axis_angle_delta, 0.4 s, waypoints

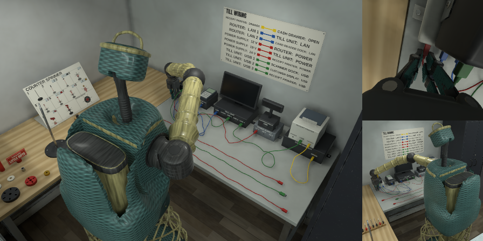R 829 333 38, 8 -6 -99, -10 -99 5, 11. Base. Camera -584 -715 1314, 62 44 -65, 56 -83 -3

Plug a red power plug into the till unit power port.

position: 0.2 -0.1 0.0; gripper: 2.6
base: 0.0 0.0 0.0
